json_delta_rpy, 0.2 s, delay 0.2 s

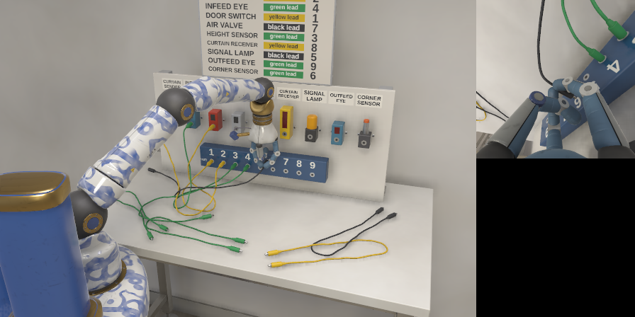R 510 -427 125, 6 -2 -100, 94 -33 6, 12, tips 0 27 100, 7 0 142, -8 0 142. Base. Camera -887 -382 781, 91 2 -41, 1 -100 -2

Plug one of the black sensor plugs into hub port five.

{"arm": {"position": {"x": 2.7, "y": 4.4, "z": -5.4}, "rotation": {"roll": 0.0, "pitch": 0.0, "yaw": -0.3}}}
